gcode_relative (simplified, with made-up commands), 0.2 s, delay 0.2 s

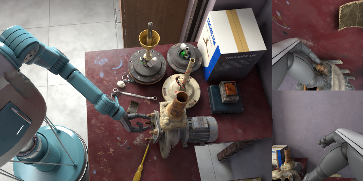R 425 -83 556, -12 79 -60, 81 43 40, 96, tips 15 -12 123, 21 106 124, 4 106 125. L 434 421 64, 73 67 -14, -35 55 76, 22, tips 15 -21 124, 15 -72 126, 6 -44 74. Camera 633 92 1256, -26 32 -91, 78 63 0

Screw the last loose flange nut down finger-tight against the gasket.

T2 G91 G1 X2.0 Y1.1 Z-1.1 A-5.8 B-4.8 C1.5 S15.7
T2 M100 (thumb) 0.0 0.3 -0.4
T2 M100 (index) -1.0 1.2 -0.5
T2 M100 (middle) 0.0 0.0 -0.9
